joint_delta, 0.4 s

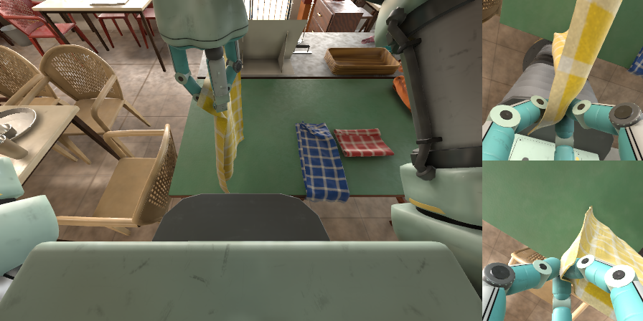R joints 124 -5 -105 47 -100 115 12, 582 40 1219, 17 0 -98, -98 0 -17, 0, tips 0 -9 143, 6 4 143, -7 3 143. L joints 127 20 -79 113 -89 119 18, 310 40 1220, 0 0 -100, 76 -65 0, 0, tips 0 8 143, 5 -4 142, -6 -1 142. Torso joints 369. Base. Head 0 58. Camera 95 1 1389, 53 0 -85, 0 -100 0

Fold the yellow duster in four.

R499489502496495491524527t500523484i471483473m529484473 L498513500510501501387527t500478485i474517475m526513477 B500500500 E499499
